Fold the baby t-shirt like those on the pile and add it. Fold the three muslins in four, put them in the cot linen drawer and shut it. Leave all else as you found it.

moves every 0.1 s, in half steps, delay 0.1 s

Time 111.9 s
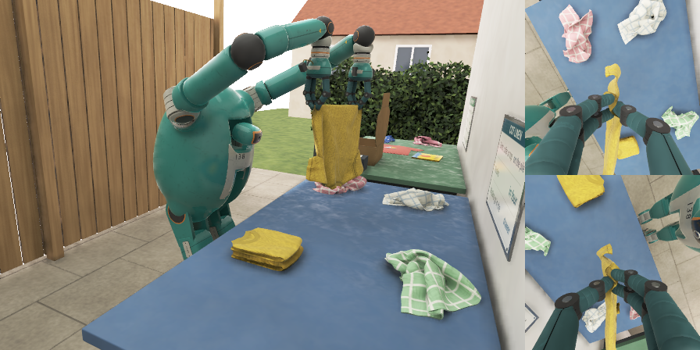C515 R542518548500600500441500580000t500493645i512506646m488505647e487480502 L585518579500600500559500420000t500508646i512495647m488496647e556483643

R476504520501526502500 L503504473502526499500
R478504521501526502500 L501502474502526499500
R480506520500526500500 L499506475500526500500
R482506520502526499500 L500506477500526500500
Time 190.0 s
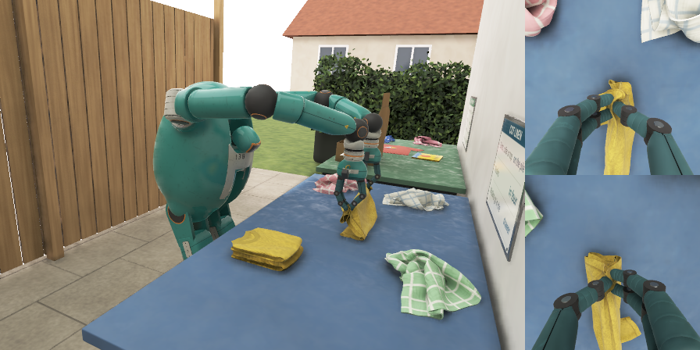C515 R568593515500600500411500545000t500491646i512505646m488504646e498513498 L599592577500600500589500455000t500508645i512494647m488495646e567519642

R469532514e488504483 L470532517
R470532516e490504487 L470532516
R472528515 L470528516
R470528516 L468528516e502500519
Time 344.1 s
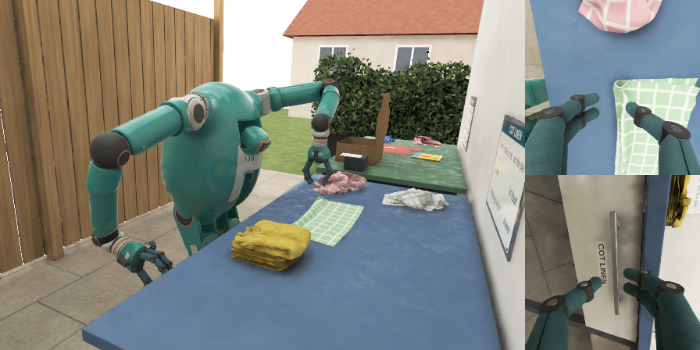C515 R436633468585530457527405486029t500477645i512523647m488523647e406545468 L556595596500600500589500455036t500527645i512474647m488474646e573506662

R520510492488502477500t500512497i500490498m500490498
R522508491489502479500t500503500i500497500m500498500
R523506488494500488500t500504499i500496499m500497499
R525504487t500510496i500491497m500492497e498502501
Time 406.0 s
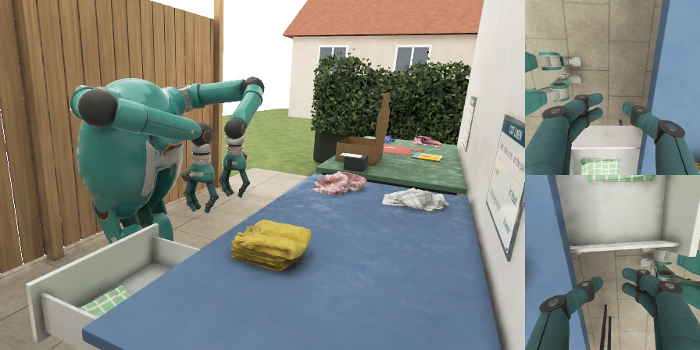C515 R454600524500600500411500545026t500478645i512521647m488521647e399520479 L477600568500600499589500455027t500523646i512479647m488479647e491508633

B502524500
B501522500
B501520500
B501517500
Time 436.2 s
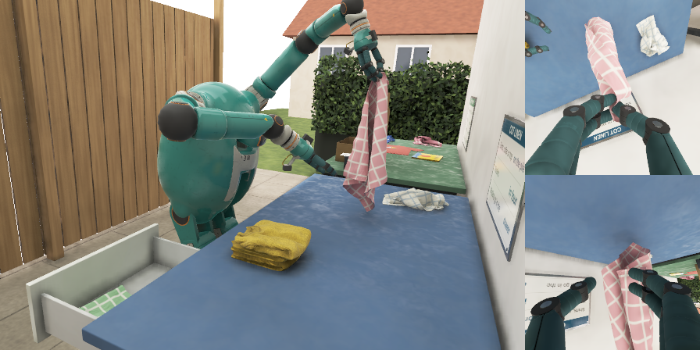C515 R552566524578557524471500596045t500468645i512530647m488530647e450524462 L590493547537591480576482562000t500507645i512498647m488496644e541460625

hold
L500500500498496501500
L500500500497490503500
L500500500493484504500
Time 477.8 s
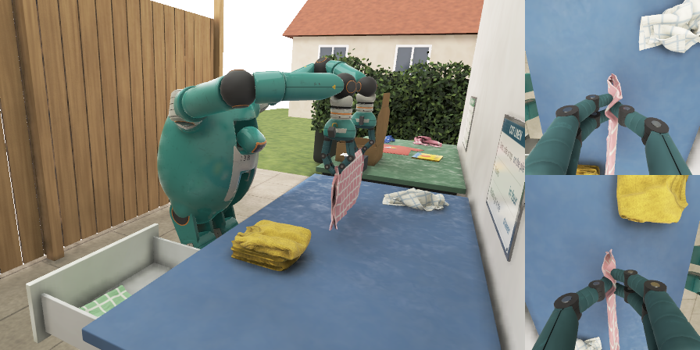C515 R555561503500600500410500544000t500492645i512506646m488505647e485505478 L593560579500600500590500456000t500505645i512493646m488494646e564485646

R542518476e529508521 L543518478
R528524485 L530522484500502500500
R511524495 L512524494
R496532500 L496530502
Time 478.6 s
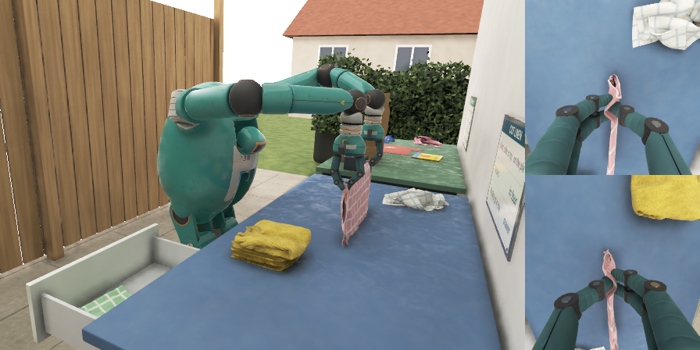C515 R561572500500600500410500544000t500492645i512506646m488505647e489511480 L599572576500600500590500456000t500505645i512493646m488494646e567492640

R470540516 L469540518
R465540516e480508483 L464540518
R462542517 L464540518
R458542519 L461542520
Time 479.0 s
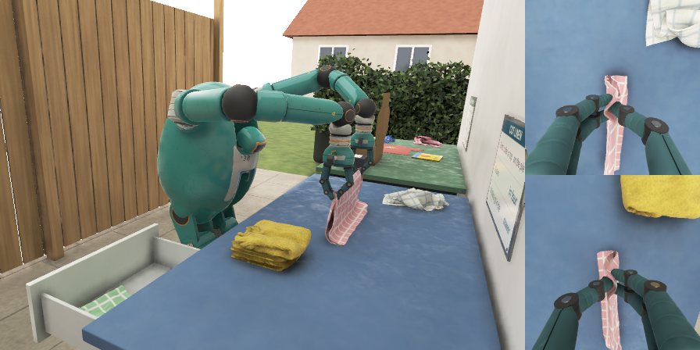C515 R554581503500600500410500544000t500492645i512506646m488505647e485514476 L592580579500600500590500456000t500505645i512493646m488494646e567493644

R458540519 L459542521
R458540519500502500500 L457542522
R457540522 L456540523
R456540520 L456540523e499500507
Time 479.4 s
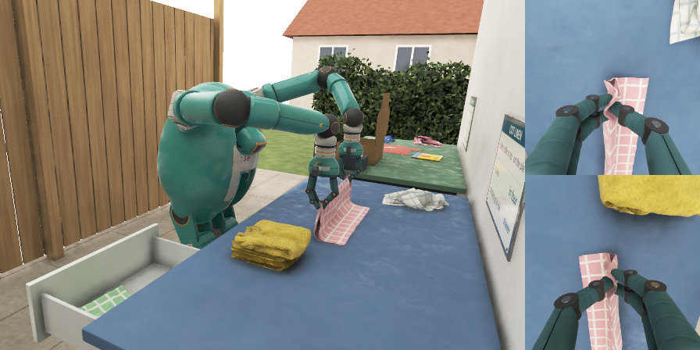C515 R544591508501600500410501545000t500492645i512506646m488505647e479518472 L581590585500600500590500456000t500505645i512493646m488494646e568494648

R456540520 L457538522e500500504
R456538520 L459536521e500500504
R460536518 L461536520
R464530518 L464532518
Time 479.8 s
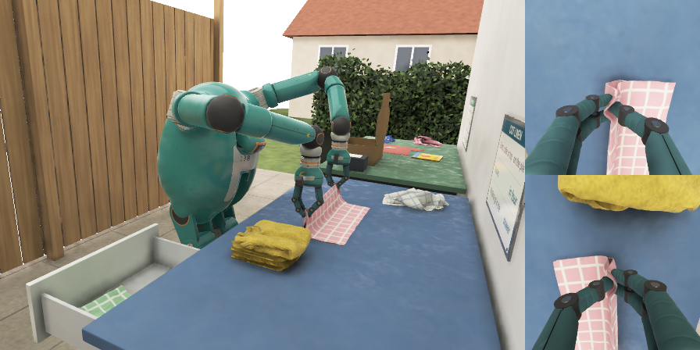C515 R534599513501600500410501545000t500492645i512506646m488505647e475521470 L572599589500600500590500456000t500505645i512493646m488494646e568494648

R464534518 L464534518
R469528514 L468528516
R472524512 L472524515
R476524510 L475522513500502500500
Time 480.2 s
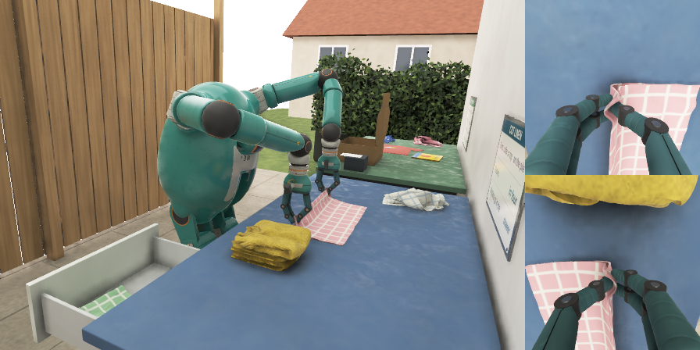C515 R527605516501600500410500545000t500492645i512506646m488505647e474523469 L565605593500600500590500456000t500505645i512493646m488494646e569496648

R478522509 L479520511
R484514508 L484516508
R488510506 L489512505
L495506503
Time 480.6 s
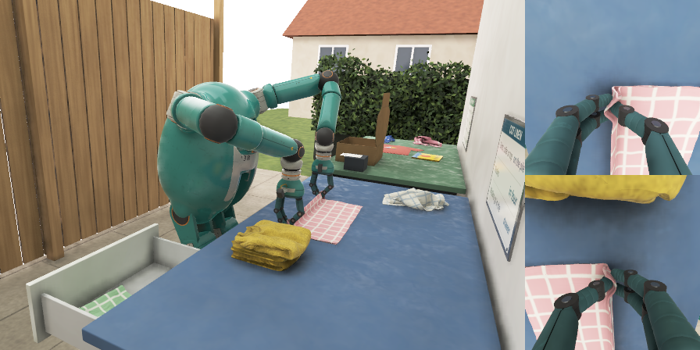C515 R522610519501600500411500545000t500492645i512506646m488505647e472526469 L560609595500600500589500455000t500505645i512493646m488494646e569498648

hold
hold
R496500502i500482490m500481490e503492501 L497500504i500518492m500516492
R493500504t500514492i500491494m500490494 L494500505t500488492i500510495m500508495
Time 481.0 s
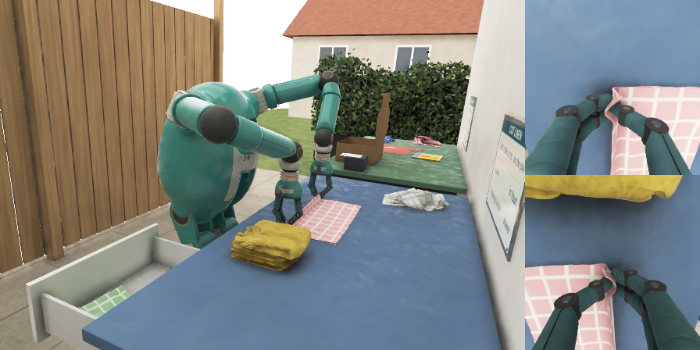C515 R522610519500600500410500545000t500492645i512506646m488505647e472526469 L560610595500600500589500455000t500505645i512493646m488494646e569498647

R490500503t500495498i500507499m500507499 L491500505t500507499i500494500m500492500
R490500503t500482500i500519500m500518500 L491500505t500520501i500483501m500481501
R491500505t500479501i500520501m500522501 L491500505t500523502i500480501m500479502
R492500506m500517501 L491500505498500501500i500485501
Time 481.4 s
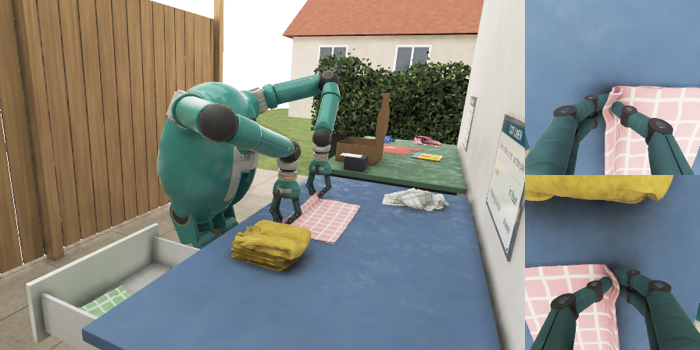C515 R520610520500600500411500545015t500483644i512516646m488515646e472525468 L558610597500600500590500455015t500516645i512484646m488484646e569498648

R492500506t500493500i500507500m500508500 L491500505t500507500i500493500m500493500
R491500505t500499500i500502500m500502500 L491500505i500498500m500498500
R491500505 L491500505e497494495
R491500505 L493500504
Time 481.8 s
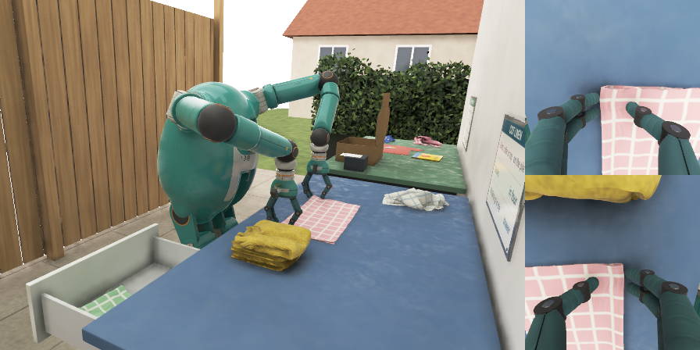C515 R518610521500600500411500545037t500472645i512526646m488526647e471525468 L556610598500600500590500455037t500527645i512474647m488474647e569498649

R491500505 L491500505
R493500504 L491498505
R495492503 L495490503
R498480501 L498480501
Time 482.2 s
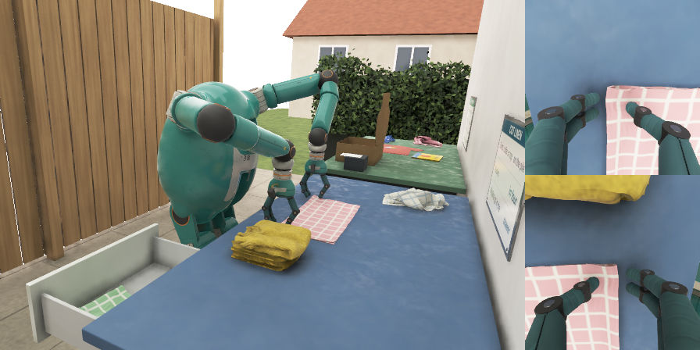C515 R516610522500600500410500545036t500473645i512526647m488526647e471525468 L554609598500600500590500455036t500527645i512474647m488474647e569497649

R500466500 L500468500
R500458500 L500458500
R501456502 L500456500
R501456502 L500456500
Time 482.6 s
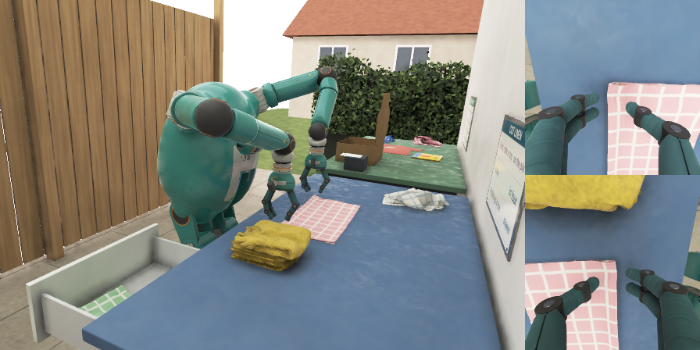C515 R516603522501600500411501545036t500473645i512526647m488526647e470521468 L554603598500600500589500455036t500527645i512474647m488474647e567493652

R500464500 L499464498
R500476500 L500476500
R500488500 L500488500
L500496500
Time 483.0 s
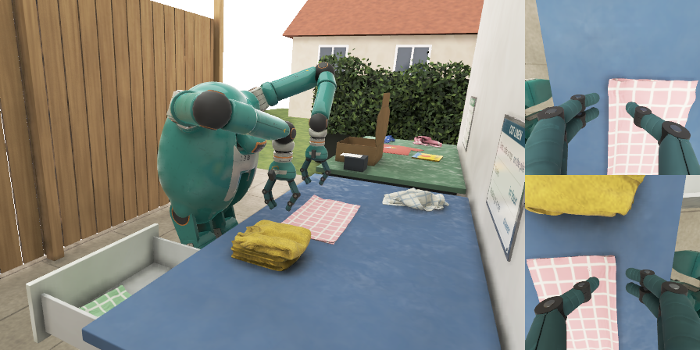C515 R516596522501600500411500545036t500473645i512526647m488526647e469517467 L554595598500600500589500455036t500527645i512474647m488474647e565489655

hold
hold
R503500505500506500500t500495500i500505500m500505500 L508500489500506500500t500505500i500495500m500495500
R507500514500516500500 L517500476500514500500
R514500522500526500500t500495500 L526500462502524499500
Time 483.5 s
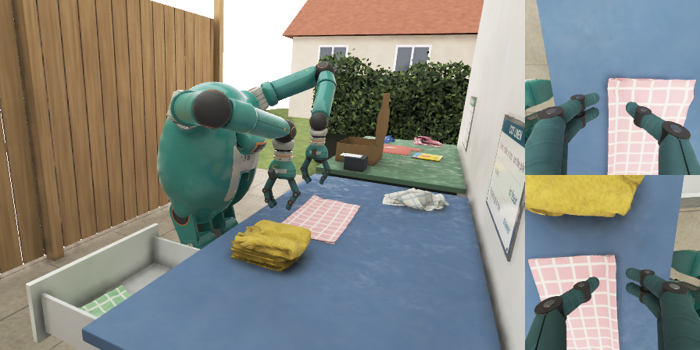C515 R516595522500600500411500546038t500472645i512527647m488527647e469517468 L555594598500600500589500454038t500528645i512473647m488473647e565489655

R518500527500532500500 L533500454502532499500t500502500e505506461
R519500528500534500500 L533500450500536500500i500499500e504508460
R517500529500534500500 L533500450500536500500
R517500529500536500500 L529500451500534500500
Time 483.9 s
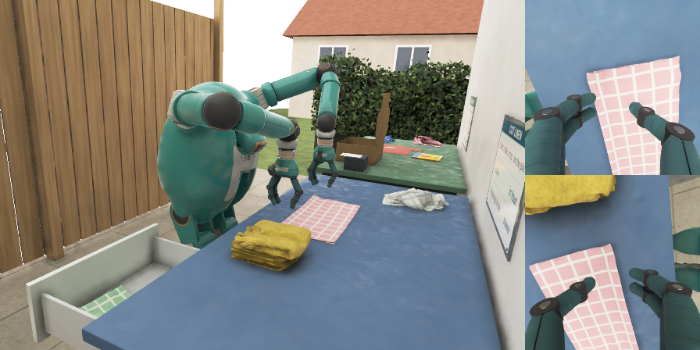C515 R520595529500600500426500567047t500467645i512531647m488531647e477519472 L562595587500600500574500433046t500532645i512469647m488469647e567491645

R519500528500536500500 L527500452500534500500
R521500528500534500500 L523500452500536500500
R519500528502534499500 L519500454502536499500
R519500528502534499500e530500518 L517500455500536500500
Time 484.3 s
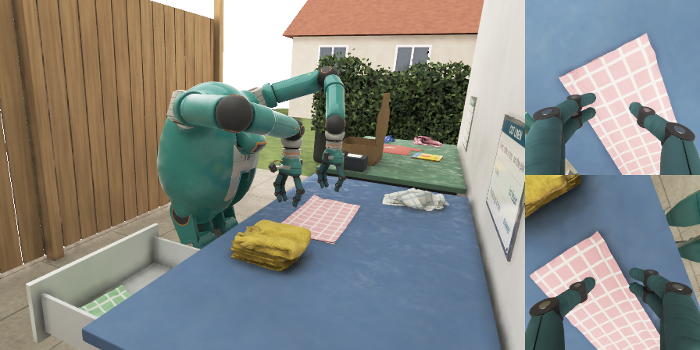C515 R524595534500600499444500583047t500467645i512531647m488531647e483520475 L567595577499600500556500417046t500532645i512469647m488469647e568495640

R521500528500536500500 L516500456500534500500
R520502530500536500500 L512500458499534498500
R522500529500534500500 L509498457499536498500
R524502528500534500500 L507504456502536499500
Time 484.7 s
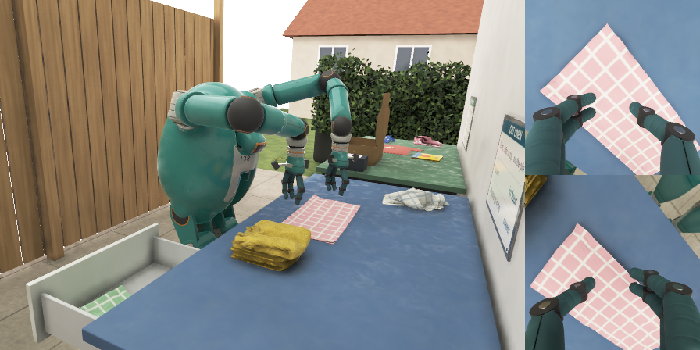C515 R529595541500600500471500596047t500467645i512531647m488531647e491521480 L571595566500600500529500404046t500532645i512469647m488469647e568500631

R526504529500534500500 L505504453502534499500
R527506531500534500500 L505504453500534500500
R527506531502536499500 L503506453500534500500
R527508531501536497500 L502510456500534500500
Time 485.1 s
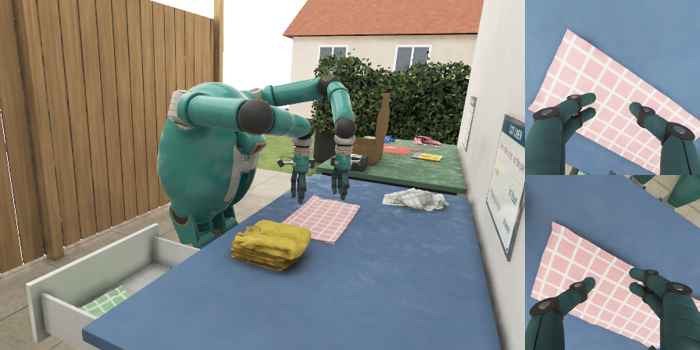C515 R535596548499600500497500600047t500467645i512531647m488531647e497523487 L572596556500600500503500400046t500532645i512469647m488469647e567505622

R526510529499534498500 L499510458500536500500
R524512526500534500500 L499514462500536500500
R521514523500534500500 L497514468500534500500
R515518520500534500500 L495518473500532500500
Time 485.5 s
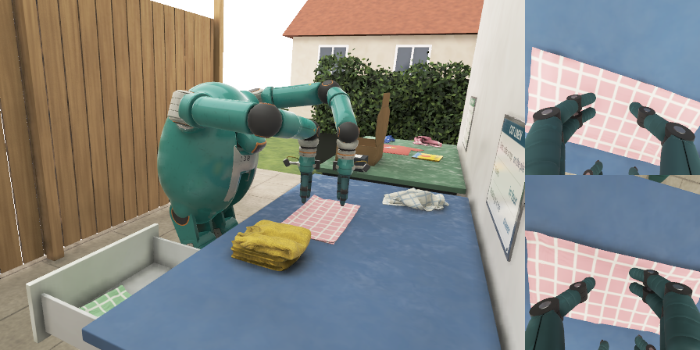C515 R540598554500600500521500598047t500467645i512531647m488531647e501525491 L572598548499600500479500402046t500532645i512469647m488469647e566509616

R510522515500530500500 L494522480499530498500
R507526510502522499500 L496526488499524498500e494514483
R505528504502514499500 L499526494500514500500
R501518502 L498518496
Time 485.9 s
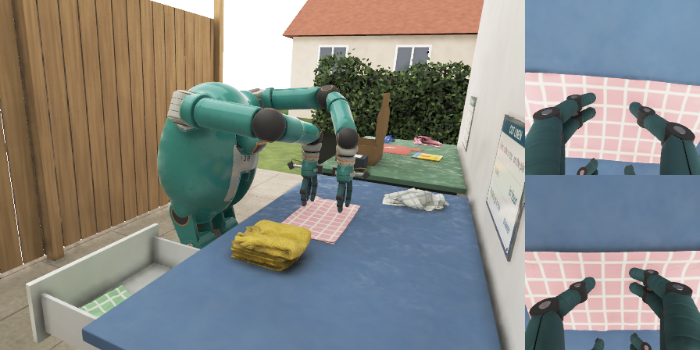C515 R543603557500600500542500591047t500467645i512531647m488531647e504529495 L571603544500600500458500409046t500532645i512469647m488469647e564513612

hold
hold
hold
R499516498 L497518499
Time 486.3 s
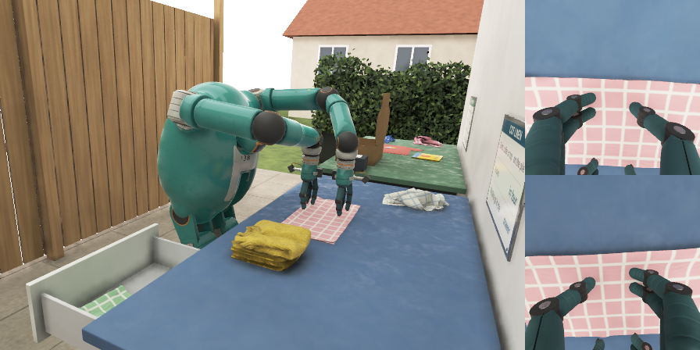C515 R543605557500600500544500590047t500467645i512531647m488531647e504530495 L571605543500600500456500410046t500532645i512469647m488469647e564514611

R497532499 L497532499
R497534499e503512505 L497534499
R500524500 L502524499
R500516500 L500516500
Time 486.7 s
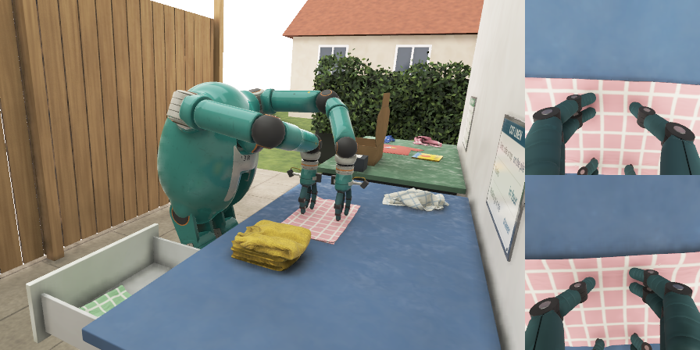C515 R542611557500600500544500590047t500467645i512531647m488531647e504533496 L570610543499600500456500410046t500532645i512469647m488469647e564518610

R500514500 L500512500
hold
L500504500
R499506498498500501500
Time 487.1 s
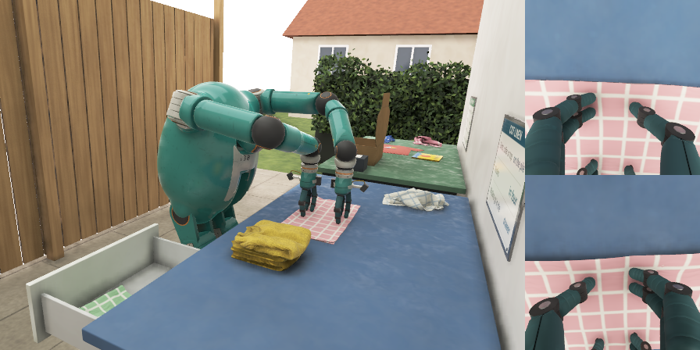C515 R542613557500600500544500590046t500467645i512531646m488531646e504534496 L570612543500600500456500410047t500532645i512469647m488468647e564519609

Ri500501500
Rt500504500i500497500m500497500 Lt500496500i500504500m500504500
Ri500496500m500496500 L500506500i500505500m500505500
Rt500504500 Lt500496500i500505500
Rt500504500i500496500m500496500 Lt500496500i500505500m500505500
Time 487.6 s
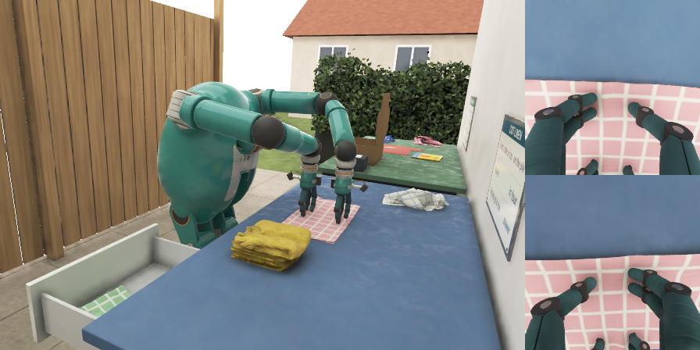C515 R542613557500600500544500590042t500469645i512529646m488529646e504534496 L570612543500600500456499410042t500530645i512471647m488471647e564519609

Rt500504500i500496500m500496500 Lt500496500i500505500m500505500
Rt500504500m500496500 Lt500496500i500505500m500505500
Rt500504500i500496500m500496500 Lt500496500i500505500m500505500
Rt500504500m500496500 Lt500496500i500505500m500505500
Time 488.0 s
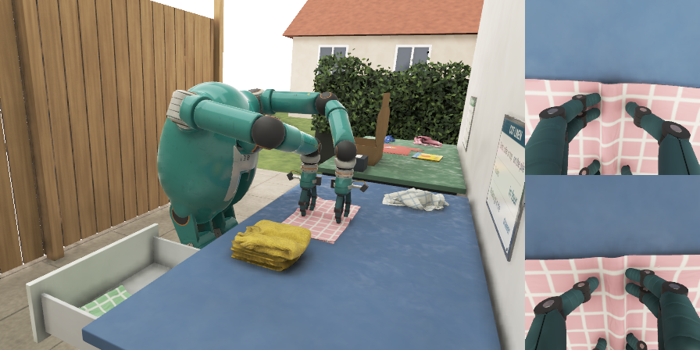C515 R542613557500600500544500590036t500473645i512525646m488525646e504534496 L570612543500600499456499410033t500527645i512476647m488476646e564519609

Rt500504501i500496501m500496501 Lt500496500i500505500m500505500
Rt500504501m500496501 Lt500496500i500505500m500505500
Rt500505500i500496500m500496500 Lt500496500i500505500m500504500
Rt500506500i500495500m500495500 Lt500496500i500505500m500504500
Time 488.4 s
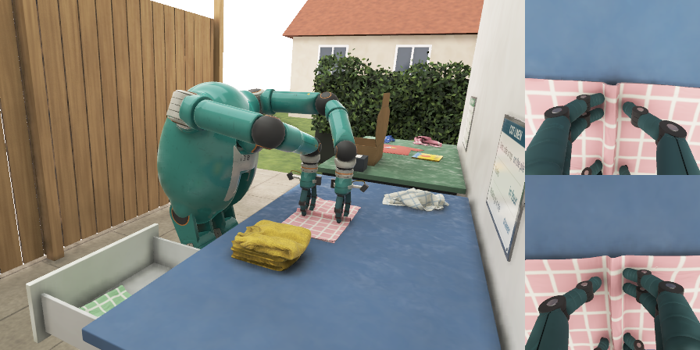C515 R542613557500600500544500590027t500477646i512521647m488521647e504534496 L570612543500600499456499410023t500522645i512482647m488482646e564519609

Rt500506500i500495500m500495500 Lt500496500i500505500m500504500
Rt500505500i500496500m500495500 Lt500496500i500505500m500504500
Rt500505500i500496500m500495500 Lt500496500i500505500m500504500
Rt500505500i500496500m500495500 Lt500496500i500505500m500504500
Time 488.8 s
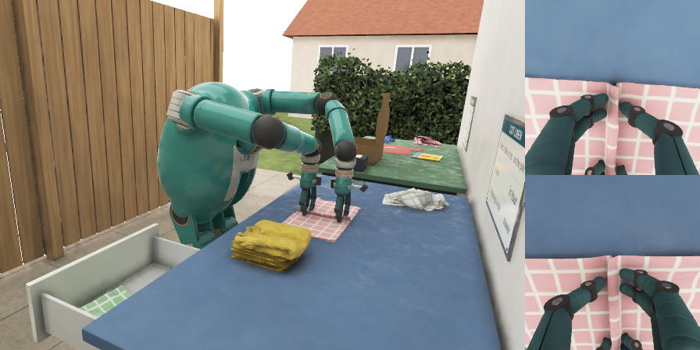C515 R542613557500600500544500590017t500482646i512517646m488516646e504534496 L570612543500600499456499410015t500518645i512487647m488485646e564519609

Rt500505500i500496500m500495500 Li500505500m500504500
Rt500505500i500496500m500495500 Lt500496500i500505500m500504500
Rt500501500i500496500m500495500 Lt500496500i500505500m500504500
Ri500496500m500495500 Li500505500m500504500
